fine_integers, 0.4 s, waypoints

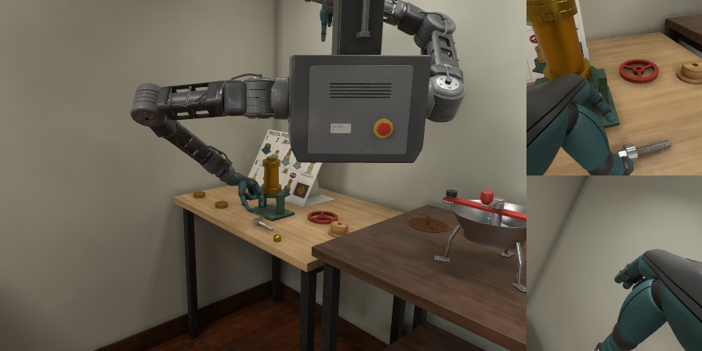R 517 14 694, 52 1 -85, 84 -19 51, 96, tips 15 -12 123, 21 106 124, 4 106 125, -13 107 122. L 334 271 75, -36 -34 -87, -68 73 0, 34, tips 15 -13 124, 15 -80 125, 6 -43 74, -10 -40 66. Base. Camera -1128 221 564, 97 1 -25, 1 -100 0
51717,1445,69382,21090,17451,5988,9600,1495,-1207,12305,2110,10568,12423,395,10634,12531,-1254,10671,12162,33353,27132,7496,9717,-24646,2603,3380,1516,-1307,12428,1518,-8036,12534,636,-4336,7442,-995,-4003,6648,0,0,0

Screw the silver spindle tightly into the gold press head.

51716,1444,69386,21090,17452,5992,9600,1492,-1200,12307,2112,10562,12425,393,10631,12533,-1256,10666,12164,32741,26553,4690,9717,-24662,2596,1046,1568,-2637,12329,1568,-6761,12435,636,-4336,7292,-995,-4003,6498,7,4,0
